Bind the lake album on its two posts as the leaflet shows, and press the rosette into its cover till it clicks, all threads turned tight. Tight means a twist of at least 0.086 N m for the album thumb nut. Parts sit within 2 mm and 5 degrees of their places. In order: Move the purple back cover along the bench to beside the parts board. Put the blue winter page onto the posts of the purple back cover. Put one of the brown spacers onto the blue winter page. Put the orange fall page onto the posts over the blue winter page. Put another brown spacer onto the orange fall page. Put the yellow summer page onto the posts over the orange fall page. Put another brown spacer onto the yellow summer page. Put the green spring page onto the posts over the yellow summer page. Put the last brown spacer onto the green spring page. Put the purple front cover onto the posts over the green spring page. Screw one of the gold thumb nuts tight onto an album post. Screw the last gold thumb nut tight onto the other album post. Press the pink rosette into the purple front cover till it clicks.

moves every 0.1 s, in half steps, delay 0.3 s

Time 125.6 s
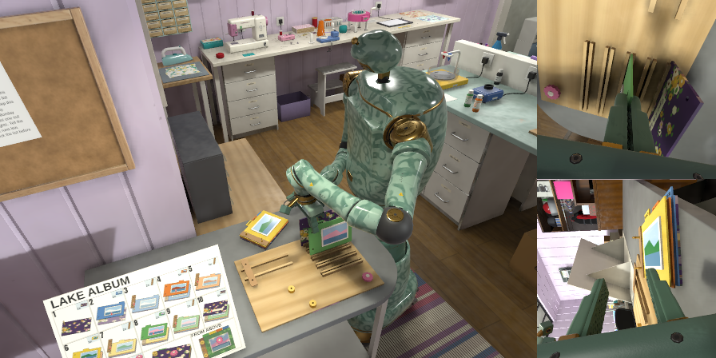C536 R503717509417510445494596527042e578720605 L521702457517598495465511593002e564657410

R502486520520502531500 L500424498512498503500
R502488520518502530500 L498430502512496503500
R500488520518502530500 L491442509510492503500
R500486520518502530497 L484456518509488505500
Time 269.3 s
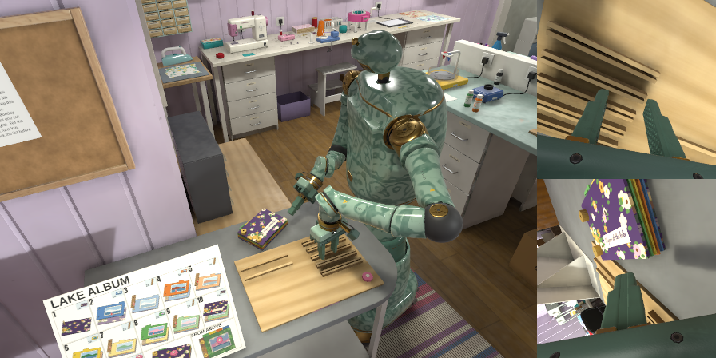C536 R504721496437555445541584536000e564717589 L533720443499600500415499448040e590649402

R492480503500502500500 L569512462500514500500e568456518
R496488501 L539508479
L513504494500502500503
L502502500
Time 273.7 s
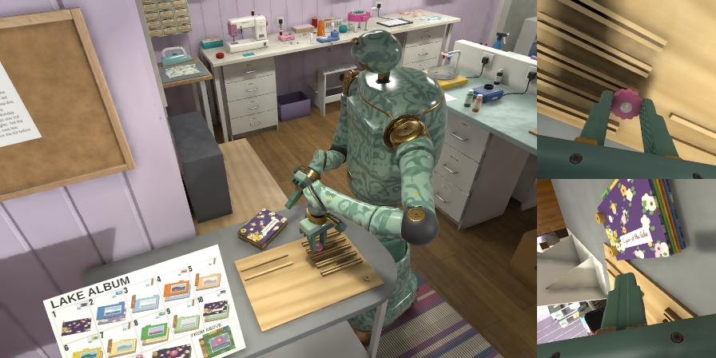C536 R502714497436555446542584535000e563716586 L517719457501600500419501442031e566658409

L407506587500480502500
L408512589500480502500
L414516590500482502500
L421518589500482502500
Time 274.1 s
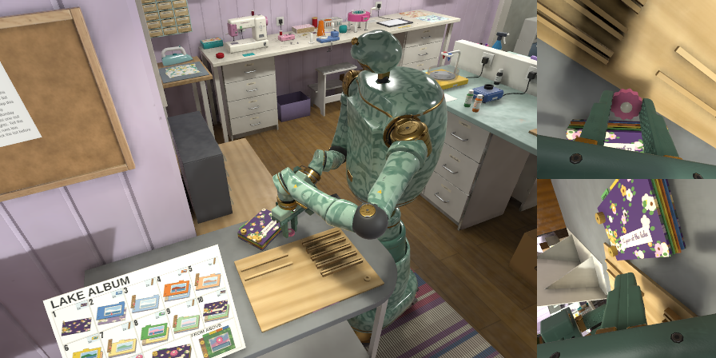C536 R501714497436555446542584535000e563716586 L496719474501600500428501431031e543662425

L434516577501484504500
L448514560501488504500
R502500500 L470510533
L489506511500498502500
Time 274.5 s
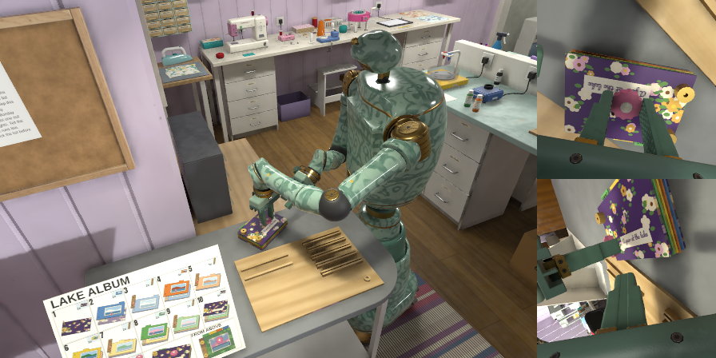C536 R501714497436555446542584535000e563716586 L478722493502600499438501422031e528664446

hold
hold
hold
hold
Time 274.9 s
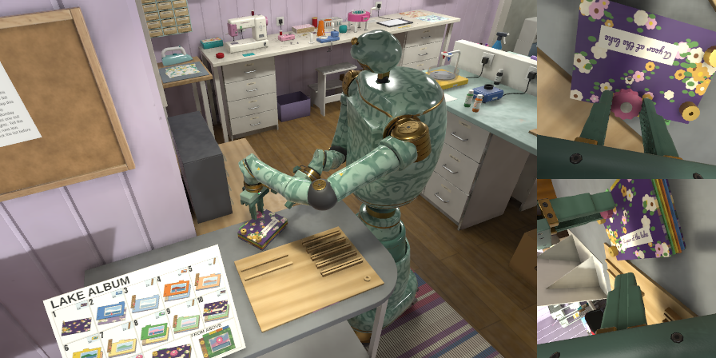C536 R501714497436555446542584535000e563716586 L472723500500600500441500419031e526664451

L507508495
L513514492500502500500
L515518490
L515518490500502500500
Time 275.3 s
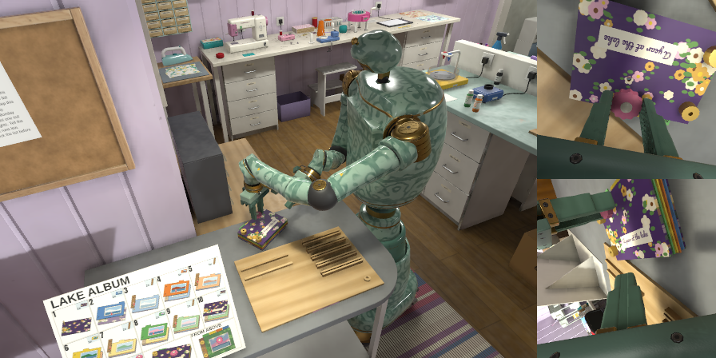C536 R501714497436555446542584535000e563716586 L473723499500600500441500419031e526664451

L513516494500502500500
L509514493500502500500
hold
L502504500
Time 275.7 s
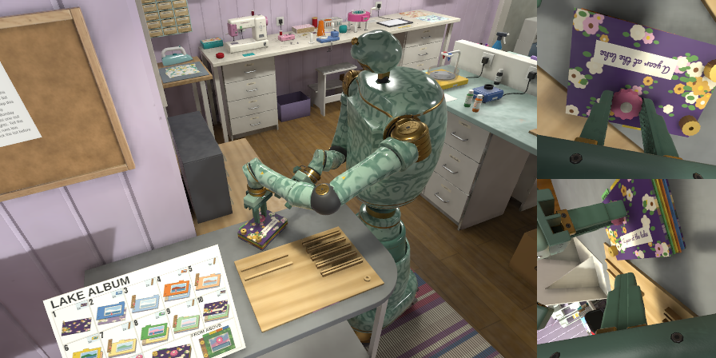C536 R502714497436555446542584535000e563716586 L476727497500600500440500420031e528666448

hold
hold
L502502500
L502504500
hold
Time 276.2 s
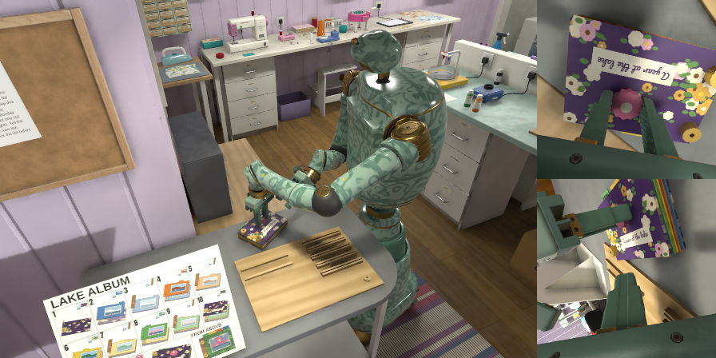C536 R502714497436555446542584535000e563716586 L476728497500600500439500420031e529667447

L502506500
L502506502
L500508500
L500508500
L500510500
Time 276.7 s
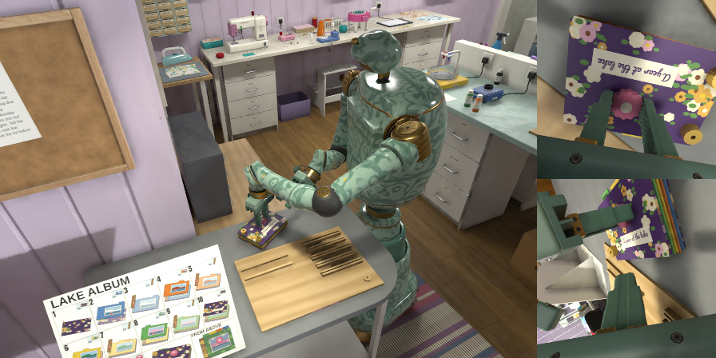C536 R501714497436555446542584535000e563716586 L476729497500600500439500420031e529667447

L500514500
L502516500
L502518500
L502520500
L502522500
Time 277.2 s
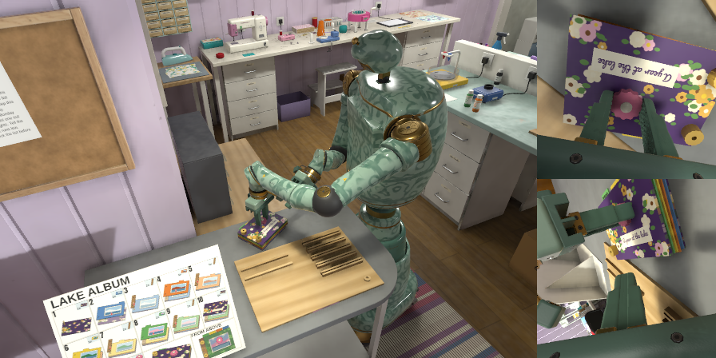C536 R502714497436555446542584535000e563716586 L476729497500600500439500420031e529667448

L502524500
hold
L498504500500500500500
L500504500
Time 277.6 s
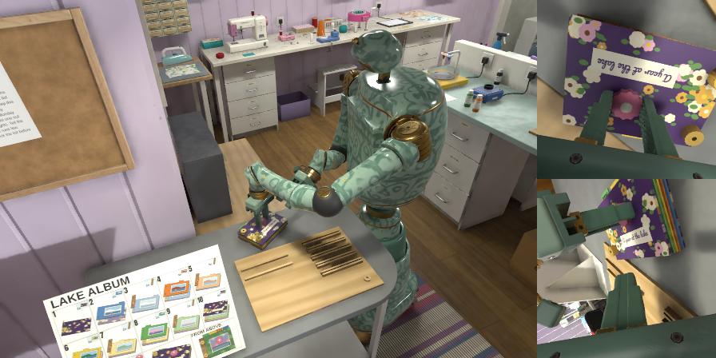C536 R502714497436555446542584535000e563716586 L476729497499600500440500420031e529668448

hold
hold
hold
hold
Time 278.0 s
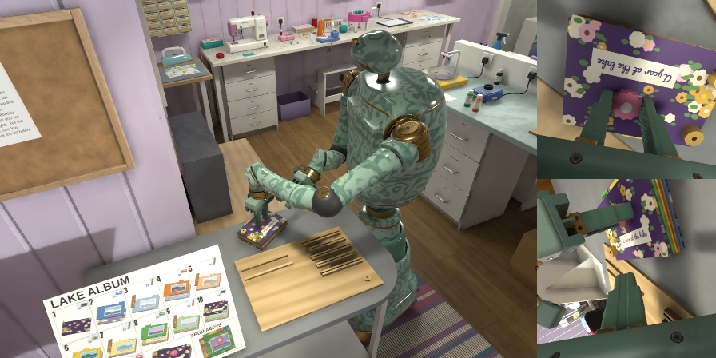C536 R501714497436555446542584535000e563716586 L476729497499600500440499420031e529668448

L504504500500500498500
L504502500
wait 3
L502500500
hold
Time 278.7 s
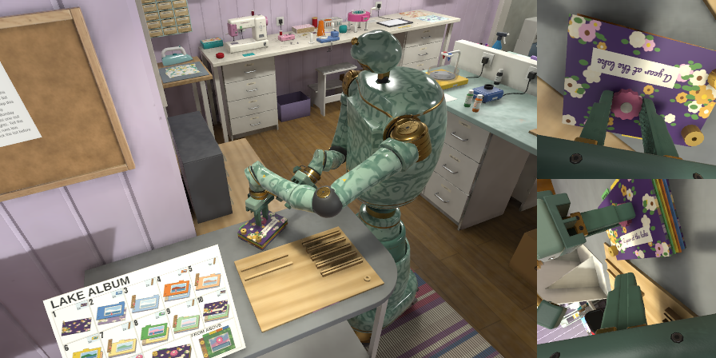C536 R501714497436555446542584535000e563716586 L476729497500600500440500420031e529667447

L500498500
hold
L500498500
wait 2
L502500500
L502502500500500500511
hold
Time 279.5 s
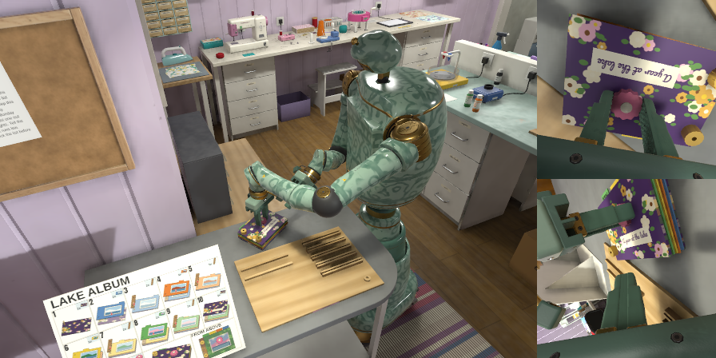C536 R501714497436555446542584535000e563716586 L476729497500600500440500420031e529667447

L500502500
hold
R502502500500500500510 L500500500498500500503
R504498502500500500507 L502488500
R507492507500500500506 L502474500500500500505
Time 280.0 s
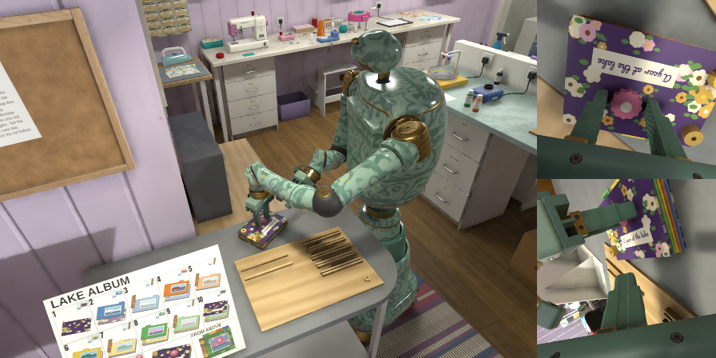C536 R502714497436555446542584535000e563716586 L476729497500600500440500420042e529667448

R513488510 L501458494
R515486512500500500515 L498446486
R515486512 L497434475
R515484512500500500507 L496426465
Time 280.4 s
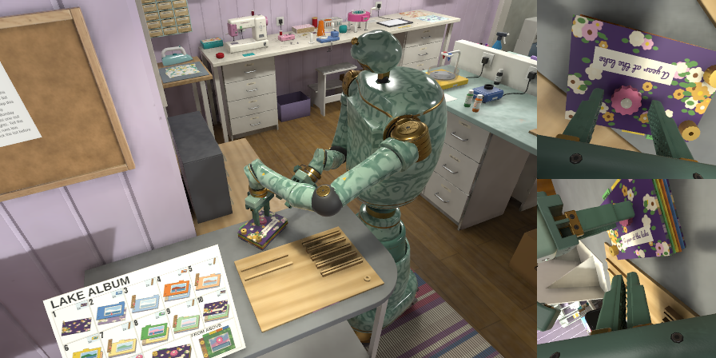C536 R502713498436555446542584535004e563717586 L477726497500600500440500420050e528666447

R515484512 L495424457
R513486510 L497430457
R509492505e489498505 L497456471
Re468494514
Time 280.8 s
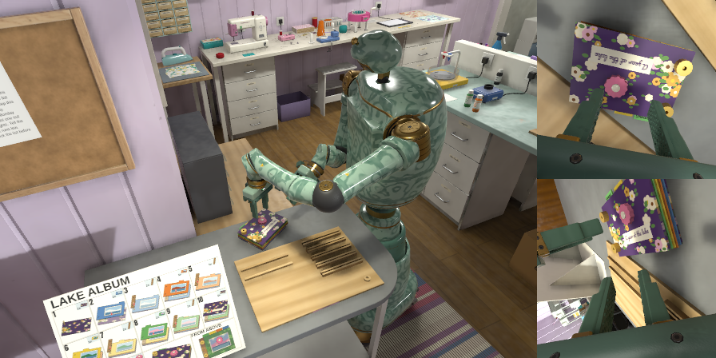C536 R506709500436555446542584535026e566717587 L476710491500600500440500420050e529655441

R500500502500500500504e462494517 L499498496
R503498504e479496509 L498480486
R507494505 L499464476
L500472482
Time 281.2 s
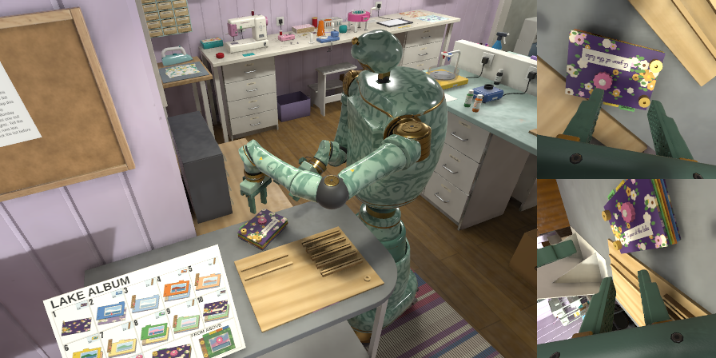C536 R507707502436555446542584535030e562717589 L475702486500600500440500420050e530651438

R502500500
hold
hold
hold
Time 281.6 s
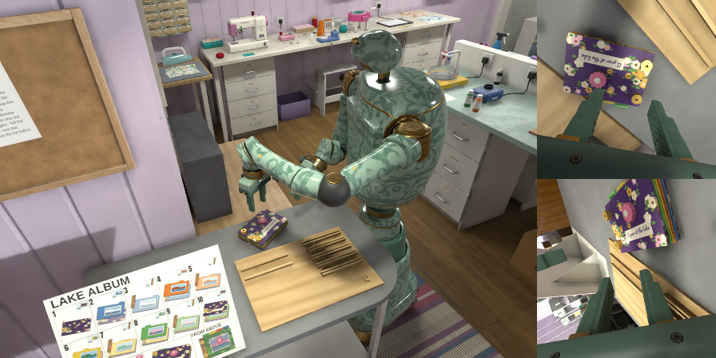C536 R508706502436555446542584535030e561716589 L475696482500600500440500420050e530648436

hold
hold
hold
hold
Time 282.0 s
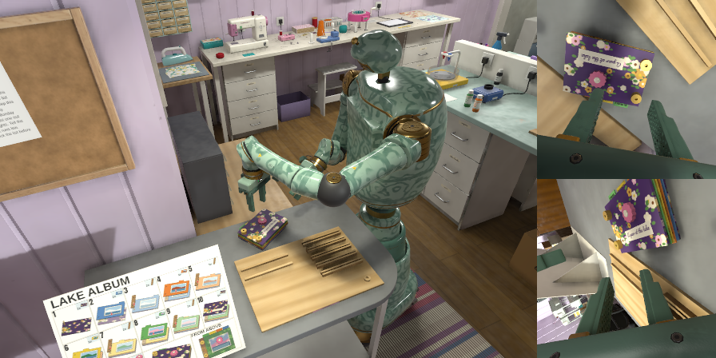C536 R508706502436555446542584535030e561716589 L475696482500600500440500420050e530648437

hold
hold
hold
hold
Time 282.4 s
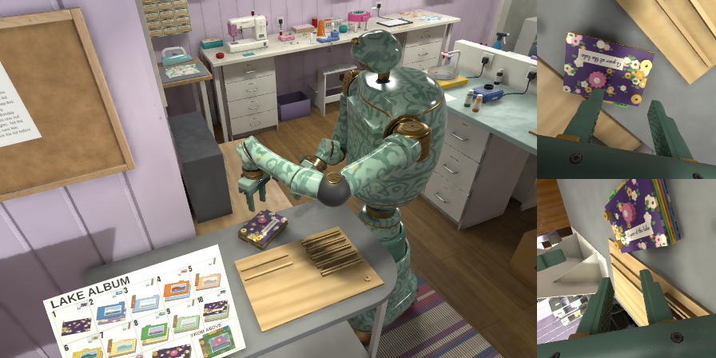C536 R508706502436555446542584535030e561716589 L475696482500600500440500420050e530648437

hold
hold
hold
hold
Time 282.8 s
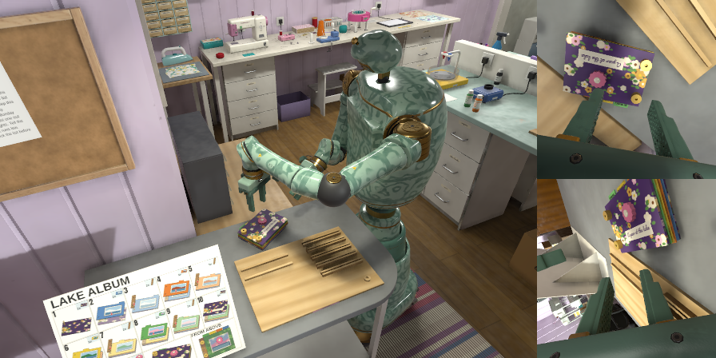C536 R508706502436555446542584535030e561716589 L475696482500600500440500420050e530648437

done
